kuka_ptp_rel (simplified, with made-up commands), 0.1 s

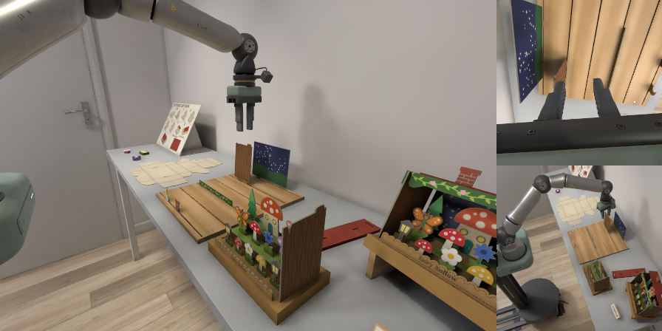R joints -16 48 -30 67 23 71 64, 681 -3 213, -1 0 -100, -98 -22 1, 36. Torso joints 554. Base. Camera 251 -586 315, 58 76 -30, 80 -61 -1

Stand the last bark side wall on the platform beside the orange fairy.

PTP_REL {A1 -0.81, A2 2.27, A3 -0.11, A4 -3.36, A5 1.21, A6 1.08, A7 5.63}
